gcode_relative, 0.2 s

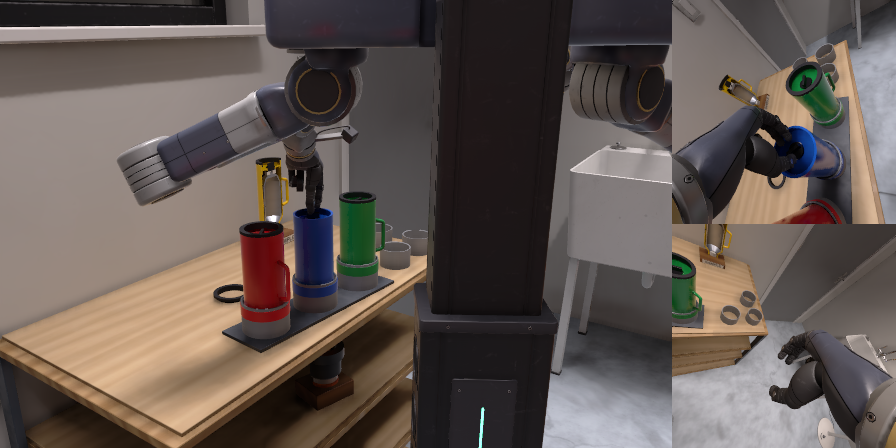R 475 -184 361, 0 0 -100, 96 28 0, 43, tips 15 17 124, 24 76 125, 6 76 125, -10 40 66, -22 39 59. L 415 268 249, -2 3 -100, -100 5 2, 20, tips 16 -29 125, 24 -64 125, 6 -64 126, -10 -40 66, -22 -40 59. Base. Camera -827 140 615, 95 6 -31, 6 -100 -1

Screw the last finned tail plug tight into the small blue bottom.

T1 G91 G1 X0.2 Y-0.3 Z-0.1 A0.0 B0.0 C0.0 S43.6
T2 G91 G1 X0.0 Y-0.8 Z-1.9 A0.0 B-0.7 C15.6 S20.5
